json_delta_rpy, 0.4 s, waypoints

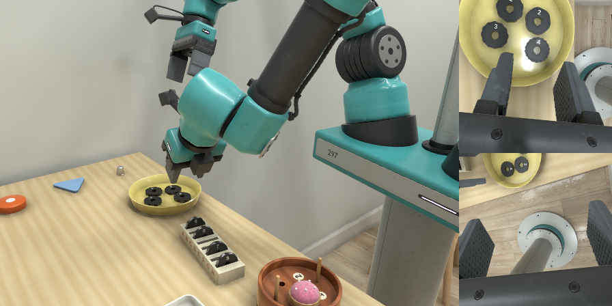R 489 -298 225, 39 26 -89, 5 -96 -26, 94. L 569 -130 83, -2 -57 -82, -100 3 1, 42. Camera 855 498 399, -48 -79 -38, -86 51 3

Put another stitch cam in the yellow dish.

{"right": {"position": {"x": 0.1, "y": -0.1, "z": 0.0}}, "left": {"position": {"x": 24.2, "y": 163.8, "z": 2.3}, "rotation": {"roll": -8.4, "pitch": 0.5, "yaw": 0.0}}}
